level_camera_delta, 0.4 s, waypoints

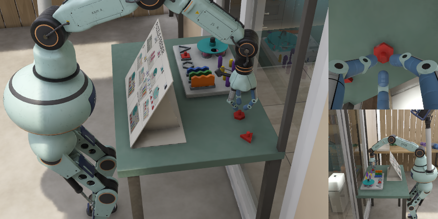R 242 923 1154, 0 100 0, 84 0 54, 22, tips 0 -19 146, 17 10 146, -16 9 146. Base. Camera 978, -2 63 78, 100 3 0

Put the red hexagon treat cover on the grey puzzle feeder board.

R501508501500500499498t500502500i498499500m502499500 B500500500
